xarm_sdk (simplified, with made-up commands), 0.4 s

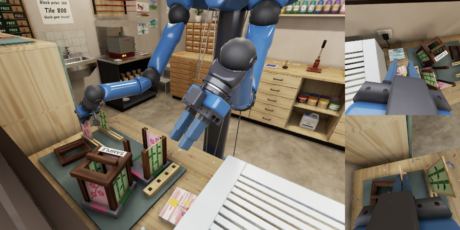R 635 -385 131, 3 -64 -76, -100 1 -5, 6. L 702 244 339, 60 -23 -76, -36 -93 1, 28. Base. Camera 979 434 590, -69 -53 -49, -61 79 0
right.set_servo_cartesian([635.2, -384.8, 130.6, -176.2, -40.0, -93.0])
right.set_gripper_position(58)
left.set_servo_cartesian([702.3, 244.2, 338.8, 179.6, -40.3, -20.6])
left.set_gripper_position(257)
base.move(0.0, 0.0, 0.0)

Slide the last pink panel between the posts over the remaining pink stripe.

right.set_servo_cartesian([635.8, -382.8, 163.0, -176.2, -40.0, -87.3])
right.set_gripper_position(3)
left.set_servo_cartesian([702.3, 244.1, 338.8, 179.6, -40.3, -20.6])
